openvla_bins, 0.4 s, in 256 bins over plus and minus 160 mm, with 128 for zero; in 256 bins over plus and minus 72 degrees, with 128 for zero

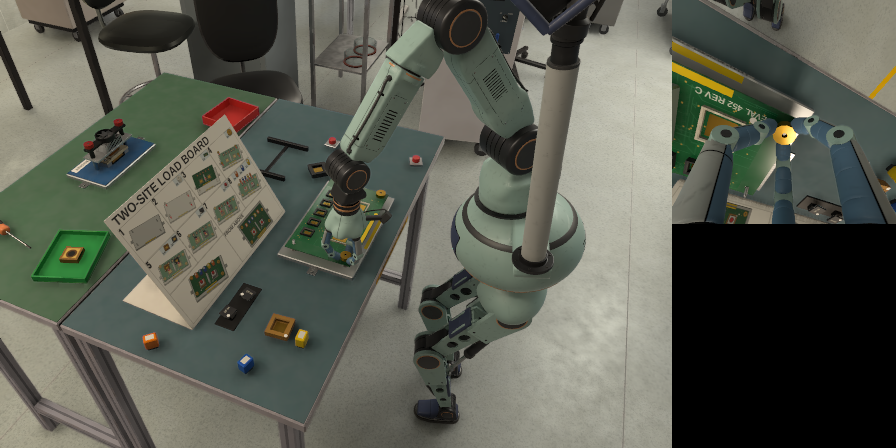R 23 73 1295, 0 73 68, -43 62 -66, 19, tips 0 -17 146, 16 8 146, -15 8 146. Base. Camera 987, 1 -73 -68

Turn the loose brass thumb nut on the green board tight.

128 128 128 127 193 189 7 128 128 128 128 128 128 128 128 129 128 128 128
